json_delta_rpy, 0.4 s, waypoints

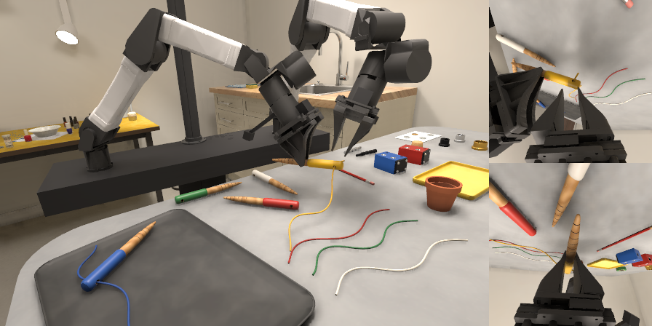R 388 147 81, 48 33 -81, -48 87 7, 15. L 457 199 117, 0 -50 -86, 76 56 -33, 26. Camera 899 -231 312, -86 38 -34, 43 90 -6

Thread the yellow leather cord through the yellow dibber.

{"right": {"position": {"x": 0.0, "y": 0.1, "z": -0.1}, "grip": 0.13}, "left": {"position": {"x": -2.4, "y": 3.7, "z": 0.5}, "rotation": {"roll": -1.2, "pitch": -0.4, "yaw": -2.3}}}
